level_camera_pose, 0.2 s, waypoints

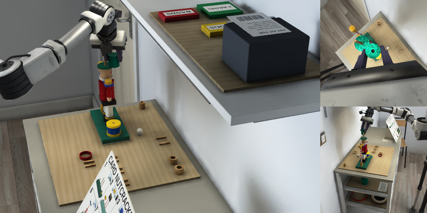R -163 726 1681, 8 87 49, 99 0 -17, 37. Base. Camera 1044, 0 48 88, 100 1 0
R459681670508587549599500483037 B500500500

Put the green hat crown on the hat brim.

R452673672511587548598500479034
